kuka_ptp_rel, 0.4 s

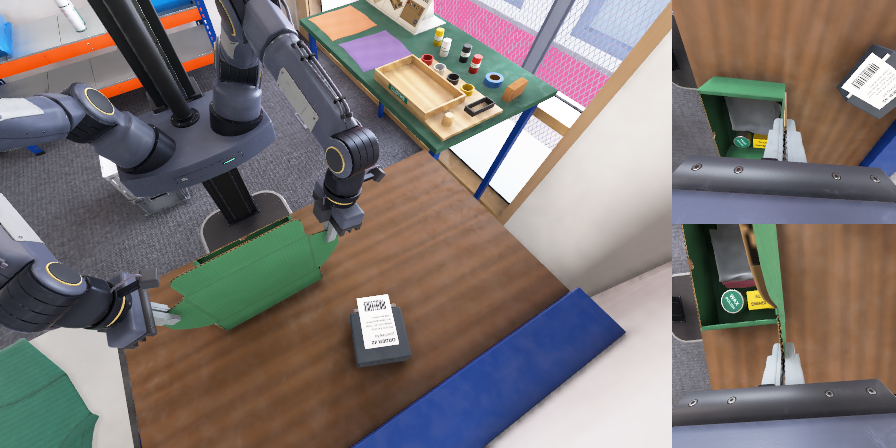R joints 10 51 23 62 -25 71 -76, 609 -173 213, 0 24 -97, 100 -1 0, 2. L joints -16 52 -32 62 20 70 -100, 609 175 214, 0 -25 -97, 100 1 0, 2. Torso joints 574. Base. Camera 904 49 784, -47 23 -86, 50 87 -4

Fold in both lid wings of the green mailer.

R: PTP_REL {A1 -1.91, A2 -6.35, A3 -4.87, A4 11.19, A5 1.88, A6 -10.85, A7 21.97}
R: GRIP(0.3)
L: PTP_REL {A1 -6.04, A2 -4.32, A3 -4.76, A4 11.28, A5 2.63, A6 -10.11, A7 18.39}
L: GRIP(0.4)
